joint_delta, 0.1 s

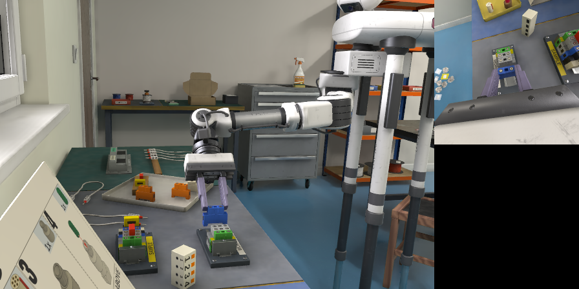R joints -81 91 96 69 135 89 -97, 630 619 85, -20 72 -66, 96 27 0, 34. Torso joints 581. Base. Camera 586 1443 396, 5 -98 -21, -100 -6 3

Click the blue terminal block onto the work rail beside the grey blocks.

R503493504478503485507487
